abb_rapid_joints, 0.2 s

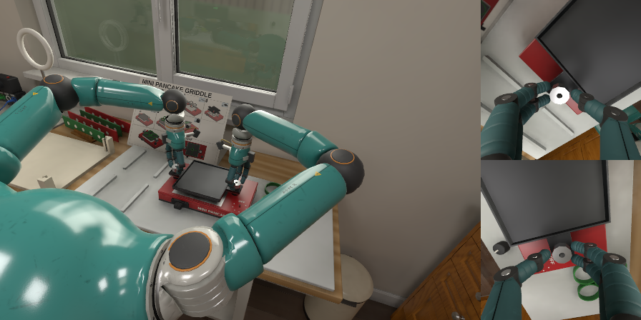R joints 121 71 -83 105 104 -87 72, 505 -191 107, 0 0 -100, 98 -21 0, 31, tips 0 -24 145, 12 23 147, -12 23 147. L joints 125 45 -82 91 -76 87 -62, 508 23 105, -1 0 -100, -70 -71 0, 30, tips 0 24 145, 12 -24 146, -12 -23 147. Torso joints 385. Base. Camera -126 -317 636, 81 16 -56, 26 -96 11
T_ROB_R: MoveAbsJ [120.6,71.2,-82.8,104.7,104.0,-87.0,71.7], vmax, fine, tool0;
T_ROB_R: g_MoveTo 30.6;
T_ROB_R: Set_thumb [0.0,-24.3,145.1];
T_ROB_R: Set_index [11.5,23.5,146.8];
T_ROB_R: Set_middle [-11.5,23.4,146.9];
T_ROB_L: MoveAbsJ [125.1,44.6,-82.2,90.8,-75.9,87.4,-61.9], vmax, fine, tool0;
T_ROB_L: g_MoveTo 30.4;
T_ROB_L: Set_thumb [0.0,24.0,145.1];
T_ROB_L: Set_index [11.5,-23.7,146.1];
T_ROB_L: Set_middle [-11.5,-23.4,146.7];
Set_torso [384.6];
Set_base [0.0,0.0,0.0];

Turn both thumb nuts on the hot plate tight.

T_ROB_R: MoveAbsJ [120.5,71.3,-82.8,104.5,104.0,-86.9,42.4], vmax, fine, tool0;
T_ROB_R: g_MoveTo 30.9;
T_ROB_R: Set_thumb [0.0,-24.0,144.9];
T_ROB_R: Set_index [11.5,22.7,146.6];
T_ROB_R: Set_middle [-11.5,22.9,146.8];
T_ROB_L: MoveAbsJ [127.2,44.7,-85.4,90.6,-74.0,85.1,-33.1], vmax, fine, tool0;
T_ROB_L: g_MoveTo 30.6;
T_ROB_L: Set_thumb [0.0,23.8,145.1];
T_ROB_L: Set_index [11.5,-23.6,146.1];
T_ROB_L: Set_middle [-11.5,-23.5,146.7];
Set_base [-0.2,-0.2,0.0];
